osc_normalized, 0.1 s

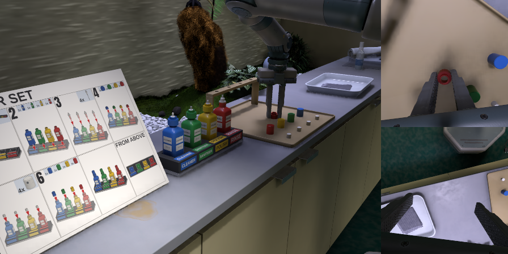R 481 -262 309, 0 0 -100, 14 99 0, 128. L 575 128 19, 0 -1 -100, -58 -81 0, 27. Base. Camera -354 1265 458, 74 -60 -32, -63 -78 1

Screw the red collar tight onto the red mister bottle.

[0.000, 0.000, 0.000, 0.000, 0.000, 0.000, -1.00, -0.002, 0.002, 0.060, 0.001, 0.001, 0.007, 1.00, 0.000, 0.000, 0.000]
